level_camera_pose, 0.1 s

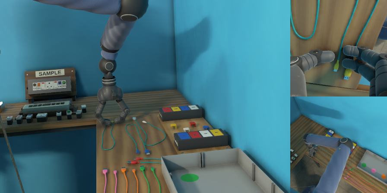R -177 531 1665, 0 100 -1, -97 0 -25, 15, tips 0 -20 159, 15 18 160, -15 18 160. Base. Camera 537, -2 24 97, 100 6 0
R456633666500600499403500475015t500500500i500500500m500500500 B500500500

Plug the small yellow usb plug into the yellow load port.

R456635666501600499403500475015
